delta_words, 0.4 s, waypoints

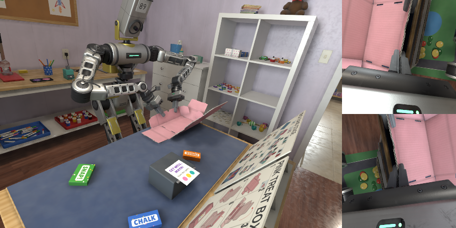R -4 440 962, 64 76 12, 67 -48 -56, 2. L 71 443 1048, 0 77 -64, -68 47 56, 3. Base. Camera 494, 4 41 91, 99 -11 0

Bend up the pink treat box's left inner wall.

R down 2 away 1 tipaway 0 open 28 L right 1 down 1 tipaway 0 close 3 B500500500
